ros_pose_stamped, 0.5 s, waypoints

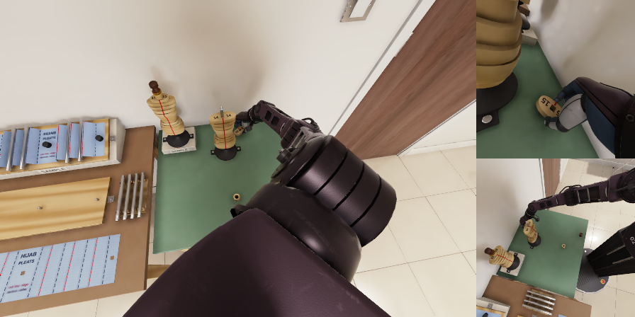R 446 -476 22, 0 9 -100, 100 -5 0, 16, tips 13 20 104, 13 59 105, 5 37 58, -8 34 52, -17 33 47. Base. Head -49 61. Camera 94 -53 730, 32 -37 -87, -76 -65 0
pose: {position: {x: 0.4458, y: -0.4759, z: 0.0218}, orientation: {x: -0.725, y: -0.687, z: -0.032, w: 0.032}}
gripper: {position: 0.0156}
thumb: {thumb_x: 0.0126, thumb_y: 0.0199, thumb_z: 0.1043}
index: {index_x: 0.0128, index_y: 0.0594, index_z: 0.1050}
middle: {middle_x: 0.0055, middle_y: 0.0369, middle_z: 0.0577}
ring: {ring_x: -0.0083, ring_y: 0.0342, ring_z: 0.0521}
little: {little_x: -0.0174, little_y: 0.0333, little_z: 0.0473}
base: {forward: 0.0000, left: 0.0000, turn_left: 0.000}
head: {pan: -0.858, tilt: 1.058}

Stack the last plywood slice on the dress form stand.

pose: {position: {x: 0.3396, y: -0.4731, z: 0.0334}, orientation: {x: -0.504, y: -0.862, z: -0.021, w: 0.039}}
gripper: {position: 0.0008}
thumb: {thumb_x: 0.0144, thumb_y: 0.0353, thumb_z: 0.1005}
index: {index_x: 0.0147, index_y: 0.0446, index_z: 0.1010}
middle: {middle_x: 0.0055, middle_y: 0.0370, middle_z: 0.0533}
ring: {ring_x: -0.0082, ring_y: 0.0341, ring_z: 0.0489}
little: {little_x: -0.0173, little_y: 0.0330, little_z: 0.0442}
base: {forward: -0.0002, left: -0.0001, turn_left: 0.000}
head: {pan: -0.857, tilt: 1.058}
